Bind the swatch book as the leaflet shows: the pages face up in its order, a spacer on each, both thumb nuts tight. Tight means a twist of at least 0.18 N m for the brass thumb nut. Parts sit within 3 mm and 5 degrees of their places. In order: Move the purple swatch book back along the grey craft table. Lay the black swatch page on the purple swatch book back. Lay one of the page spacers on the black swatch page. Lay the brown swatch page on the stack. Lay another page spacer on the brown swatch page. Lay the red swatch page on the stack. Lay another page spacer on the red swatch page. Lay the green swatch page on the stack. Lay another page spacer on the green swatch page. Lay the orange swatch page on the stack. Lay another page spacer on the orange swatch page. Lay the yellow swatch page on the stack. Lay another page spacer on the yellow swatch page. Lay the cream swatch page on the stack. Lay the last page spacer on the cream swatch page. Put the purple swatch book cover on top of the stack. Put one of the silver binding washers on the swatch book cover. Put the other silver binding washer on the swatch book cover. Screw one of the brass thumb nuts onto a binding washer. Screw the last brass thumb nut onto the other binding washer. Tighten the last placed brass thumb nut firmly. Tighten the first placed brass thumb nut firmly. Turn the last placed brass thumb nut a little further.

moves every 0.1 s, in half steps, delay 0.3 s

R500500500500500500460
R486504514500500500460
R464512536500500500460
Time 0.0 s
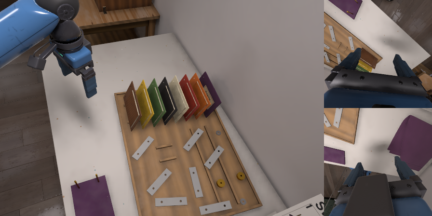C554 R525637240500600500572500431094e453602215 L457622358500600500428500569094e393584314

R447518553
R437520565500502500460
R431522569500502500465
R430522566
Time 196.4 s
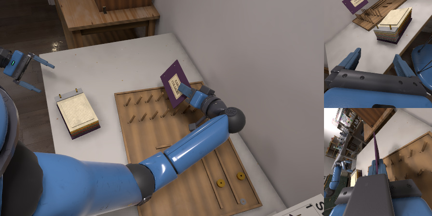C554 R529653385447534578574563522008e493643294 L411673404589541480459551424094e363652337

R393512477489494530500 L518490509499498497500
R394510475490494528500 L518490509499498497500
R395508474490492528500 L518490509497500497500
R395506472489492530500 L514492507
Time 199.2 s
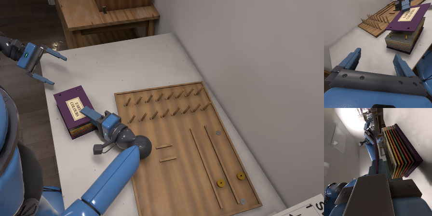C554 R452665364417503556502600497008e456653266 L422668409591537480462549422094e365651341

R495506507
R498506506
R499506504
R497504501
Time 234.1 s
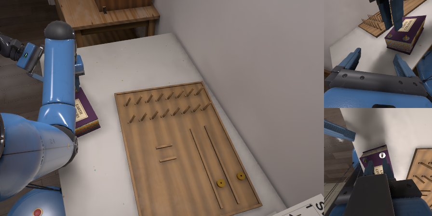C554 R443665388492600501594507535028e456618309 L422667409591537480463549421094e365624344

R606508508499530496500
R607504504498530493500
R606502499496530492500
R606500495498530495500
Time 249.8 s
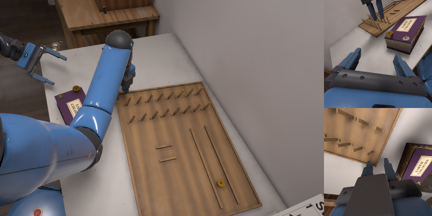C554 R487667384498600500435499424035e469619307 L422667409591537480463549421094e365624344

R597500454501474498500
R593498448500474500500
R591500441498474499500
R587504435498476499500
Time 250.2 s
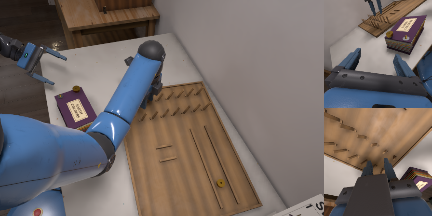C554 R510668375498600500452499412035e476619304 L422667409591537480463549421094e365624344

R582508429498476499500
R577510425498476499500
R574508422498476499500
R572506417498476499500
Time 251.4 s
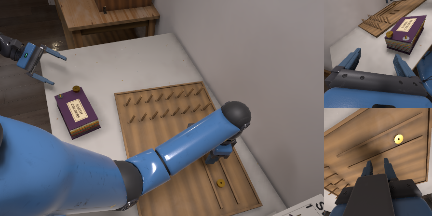C554 R560671324499600499507499400035e491619287 L422667409591537480463549421094e365624344

R510518482499490497500
R501510496500496500500
hold
hold
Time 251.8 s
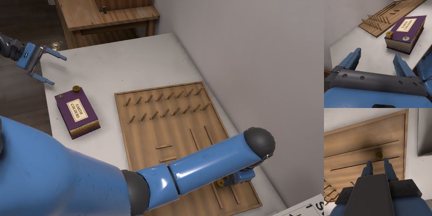C554 R568673311501600500524499403035e493619283 L422667409591537480463550421094e365624344

hold
hold
R500504500500490500500
R500510500500478500500
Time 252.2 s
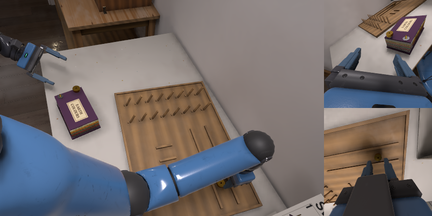C554 R568673311500600500525500403035e494619283 L422667409591537480463549421094e365624344

R500514500500474500500
R500516500500474500500
R500518500500478500500
R500520500500484500500
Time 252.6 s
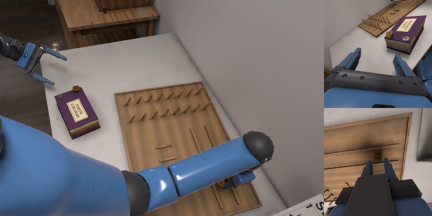C554 R568675311500600500535500406035e493619283 L422667409591537480463549421094e365624344

R498522499
R500522500500498500500
R500522500
R500518500
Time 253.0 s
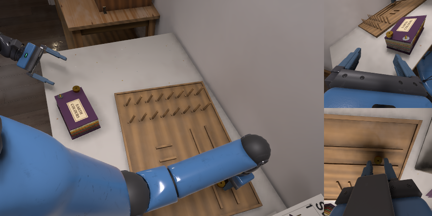C554 R568679311500600500548500412035e494619283 L422667409591537480463549421094e365624344

R500510500
hold
hold
R500500500500500500465
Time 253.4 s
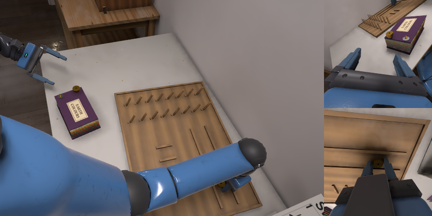C554 R568684311500600500549500413035e494619283 L422667409591537480463549421094e365624344

hold
hold
hold
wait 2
R498494499
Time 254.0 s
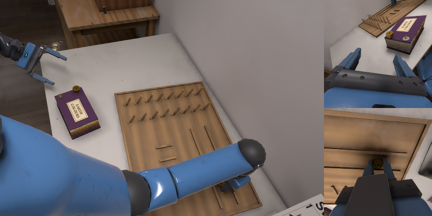C554 R568684311500600500549500413026e494619283 L422667409591537480463549421094e365624344

R496474501500496500500
R492456506500492500500
R471464517499480502500
R448480533499468504500
R430490548497464503500
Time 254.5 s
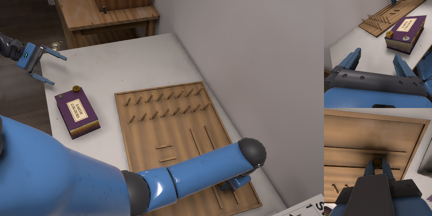C554 R568680312500600500551500414026e493619283 L422667409591537480463549421094e365624344

R417492554497462503500
R410492555499464504500
R408492557499466504500
R408490557499466504500
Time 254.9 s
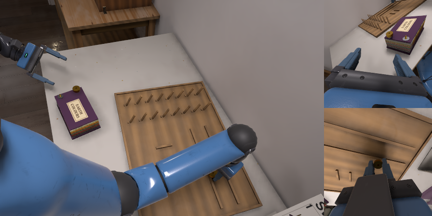C554 R555676320499600498570499428026e484622284 L422667409591537480463549421094e365624344

R408490557499464504500
R409490555501464504500
R407490554501466503500
R407490554501468503500
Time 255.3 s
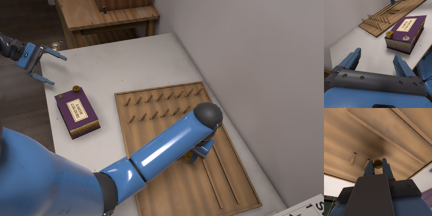C554 R535674332498600496586500450026e474624284 L422667409591537480463549421094e365624344

R407488554499466504500
R405488553499466504500
R405488552501466503500
R405488552501466503500
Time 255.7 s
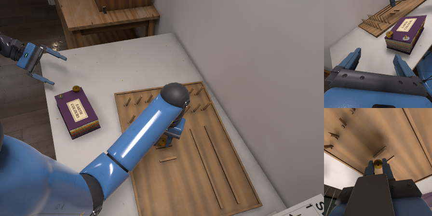C554 R514672344498600495597501474026e468625284 L422667409591537480463549421094e365624344

R405486552501466503500
R404486551503468503500
R404486549504468501500
R402486548504466501500
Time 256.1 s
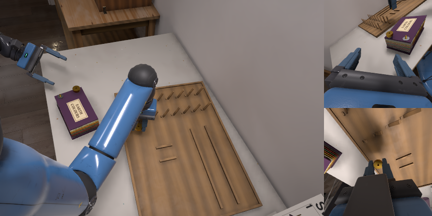C554 R493669356498600494600502501026e465625287 L422667409591537480463549421094e365624344

R402484548504466501500
R401484546504466501500
R400484543503466503500
R401484541503468503500
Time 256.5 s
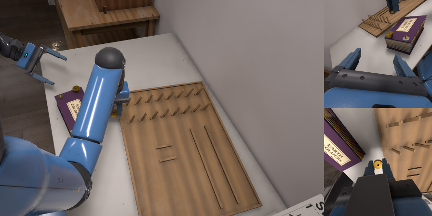C554 R472666366499600496596502527026e461624292 L422667409591537480463549421094e365624344

R401482541504466501500
R400482537504464501500
R403482534502464501500
R417484530502464501500
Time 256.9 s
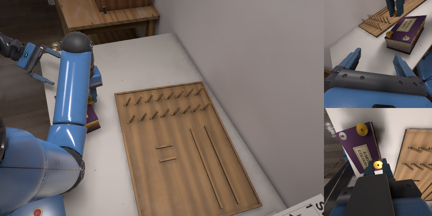C554 R450662375500600498586502550026e455622300 L422667409591537480463549421094e365624344

R434488524502468501500
R461502514502478501500
R485514505502488501500
R497512501
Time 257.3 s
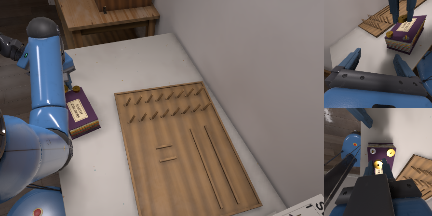C554 R430659382500600499569501572026e449618308 L422667409591537480463549421094e365624344

hold
hold
hold
hold
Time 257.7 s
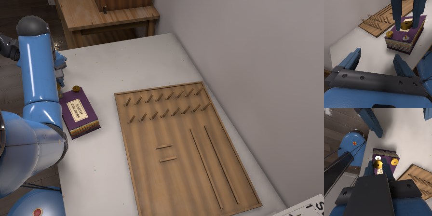C554 R426661384500600500563500578026e448618309 L422667409591537480463549421094e365624344

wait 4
R503512497
R504524495
R505526493501502498500
R504522495
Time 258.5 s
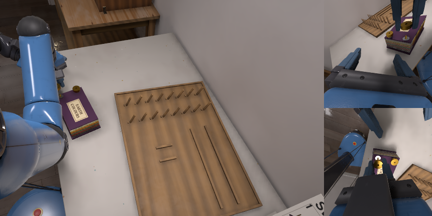C554 R426661384500600500563500578026e448618308 L422667409591537480463549421094e365624344

R501516498
R500510500
R500506500
R500504500
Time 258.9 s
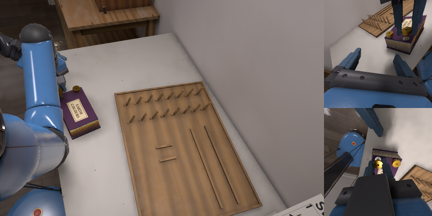C554 R427667383501600500564499577026e448619306 L422667409591537480463549421094e365624344

R500502500
hold
hold
R500508500 L500498500500500500460
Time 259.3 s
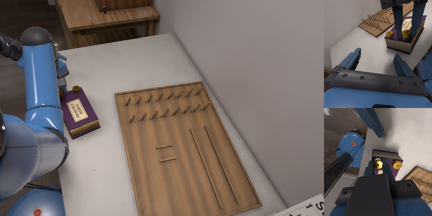C554 R427668383501600500564499577026e448619306 L422667409591537480463549421094e365624344

R500514500500506500500 L500498500500500500460
R500510500500532500500 L500500500500500500460
R501502498500562500500
R501502498500588500500 L500500500500500500460
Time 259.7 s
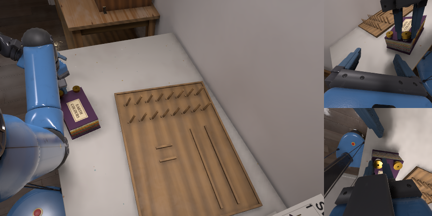C554 R427670383501600500564499577026e448619306 L422667409591537480463549421094e365624344

R501502498500602500500 L500498500500500500460
R501502498500606500500 L500498500500500500460
R501502498502608501500 L501500498500500500460
R501502498503608499500
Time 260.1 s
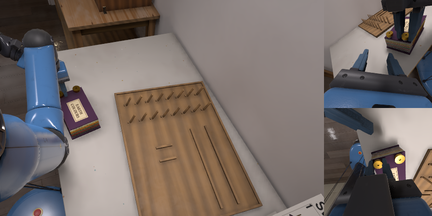C554 R427670383501600500594499533026e449619306 L422667409591537480463549421047e365624344

R501502498500610500500
R501502498500608500500
R501502498500608500500
R501502498500608500500
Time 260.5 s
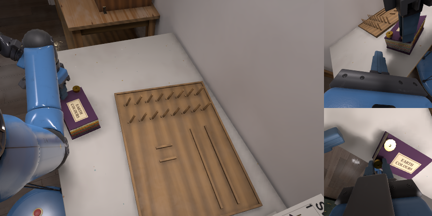C554 R427670383501600500583499444026e449619306 L422667409591537480463549421000e365624344

R501502498500608500500
R501502498503608499500
R500502500503608499500
R500502500500608500500
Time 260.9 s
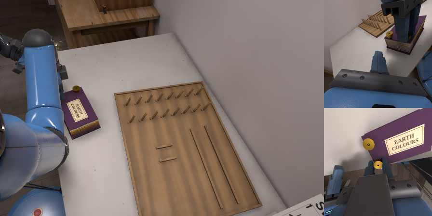C554 R427670383501600499514499401026e449619307 L422667409591537480463549421000e365624344

R500502500500606500500
R500502500502594501500
R500502500502578501500
R501502498501546498500
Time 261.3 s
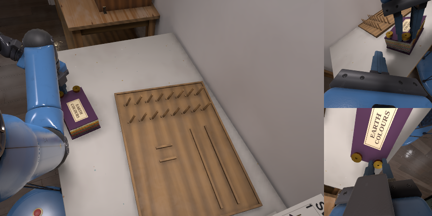C554 R427670383501600499437500422026e448619307 L422667409591537480463549421000e365624344

hold
hold
hold
R500502500500498500514
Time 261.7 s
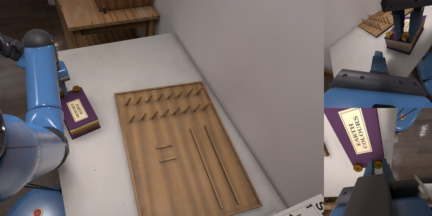C554 R427670383501600499413500451026e449619307 L422667409591537480463549421000e365624344

R500502500500498500510
hold
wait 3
R501500498500500500500
hold
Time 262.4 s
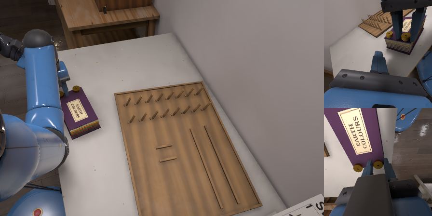C554 R427671383501600499413500451037e448619307 L422667409591537480463549421000e365624344

R500498500500484500500 L492510487503502499500
R500498500500456500500 L478528460503508497500
R500498500500428500500 L466538435506510496500
R498498499500408500500 L460540420506512494500
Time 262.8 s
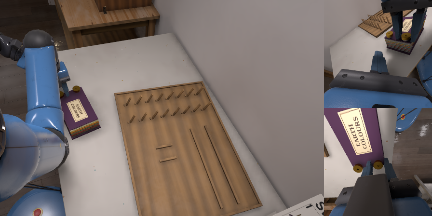C554 R427671383501600499414500449036e449619306 L422667409591537480463550422000e365624343

R498498499500396500500 L465536407506512494500
R501498498498392499500 L476526398505512498500
R503498499498392499500 L496514397506512500500
R500498500497392501500 L522504402506510500500
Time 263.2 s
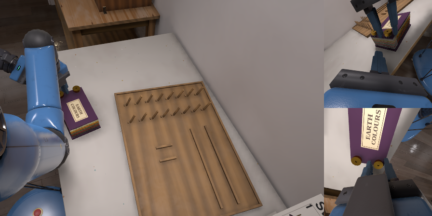C554 R427671383501600500457500410036e448619306 L414676394591534475459555427000e364626332

R500500500499392502500 L543500407504510499500
R500500500500392500500 L557498412504508499500
R500498500498392499500 L562496416504504499500
R500498500498392499500 L562494416505500498500
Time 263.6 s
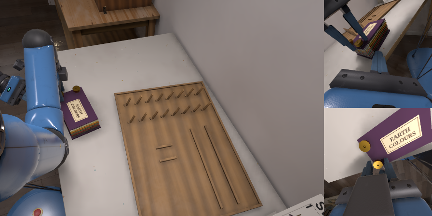C554 R427670383501600499538499408036e449619306 L416678372589535469454558433000e364627314

R500498500500392500500 L553492421508496494500
R500498500500392500500 L538488433513488494500
R500498500498392499500 L531492460510486495500
R500500500498392499500 L530504494
